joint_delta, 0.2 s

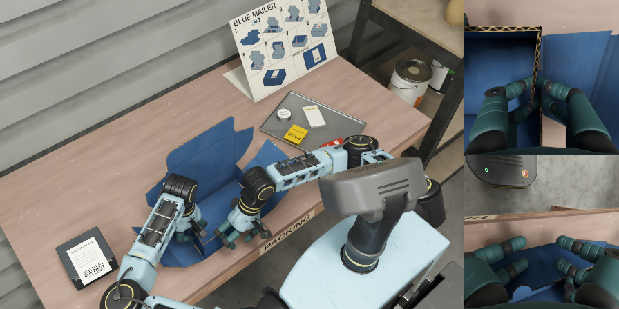R joints 59 27 -76 113 68 -80 -10, 373 34 41, 0 34 -94, -1 94 34, 37, tips 19 -27 111, 19 27 111, -19 27 111, -19 -27 111. L joints 68 35 -77 97 72 -92 -30, 476 121 33, 1 0 -100, -1 100 0, 0, tips 19 -3 124, 19 -16 129, -19 -7 127, -19 7 127. Torso joints 648. Base. Camera -116 428 1193, 50 -39 -78, -62 -79 0

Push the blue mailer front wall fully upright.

R500503501504503499499501t500499499i500501499m500501501r500501499 L499498499497501499500500t500480482i500520492m500514493r500487493 B500500500
